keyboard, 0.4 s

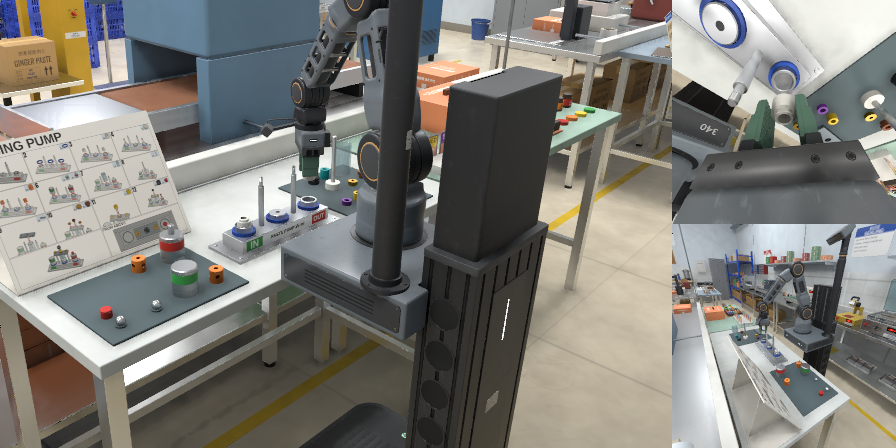R -44 597 1577, 0 100 0, -22 0 98, 29. Base. Camera 730, 2 43 90, 100 -4 0

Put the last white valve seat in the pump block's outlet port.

> d1 f35 x5
